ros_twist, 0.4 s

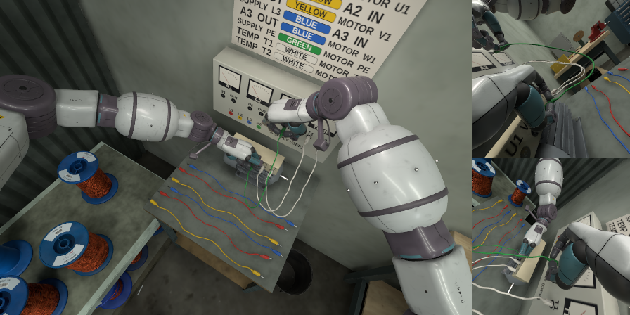R 794 -62 346, 26 -8 -96, 4 100 -7, 0, tips 24 44 134, 27 70 136, 9 54 83. L 767 -14 139, 21 -56 -80, -2 82 -58, 0, tips 25 -44 133, 27 -71 136, 9 -56 79. Base. Camera 336 -116 879, 49 20 -85, 49 -87 8

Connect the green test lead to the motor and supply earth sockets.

right_twist: {linear: {x: 0.000, y: 0.000, z: 0.000}, angular: {x: 0.00, y: 0.00, z: 0.00}}
right_gripper: {position: 0.000}
right_thumb: {thumb_x: 0.000, thumb_y: 0.000, thumb_z: 0.000}
right_index: {index_x: 0.000, index_y: 0.000, index_z: 0.000}
right_middle: {middle_x: 0.000, middle_y: 0.000, middle_z: 0.000}
left_twist: {linear: {x: -0.022, y: -0.005, z: -0.007}, angular: {x: 0.00, y: -0.08, z: 0.00}}
left_gripper: {position: 0.004}
left_thumb: {thumb_x: 0.000, thumb_y: 0.009, thumb_z: 0.000}
left_index: {index_x: -0.001, index_y: -0.009, index_z: 0.001}
left_middle: {middle_x: 0.000, middle_y: 0.000, middle_z: 0.000}
cmd_vel: {linear: {x: 0.000, y: 0.000}, angular: {z: 0.000}}
